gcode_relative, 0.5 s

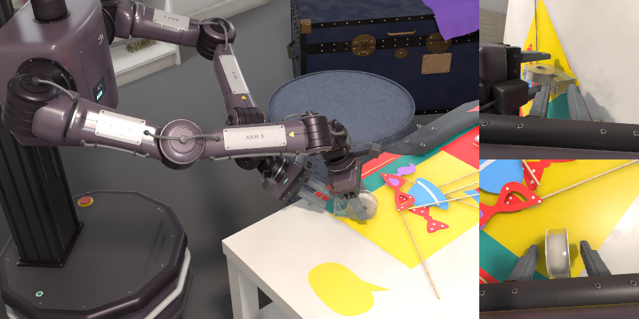R 732 -49 33, 41 -4 -91, -9 -100 0, 60. L 642 -44 50, 83 -11 -54, -55 -1 -84, 25. Camera 660 -1261 1029, -14 81 -58, 99 12 -7

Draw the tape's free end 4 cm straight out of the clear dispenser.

T1 G91 G1 X-0.2 Y0.0 Z0.0 A-0.1 B0.1 C0.0 S0.0
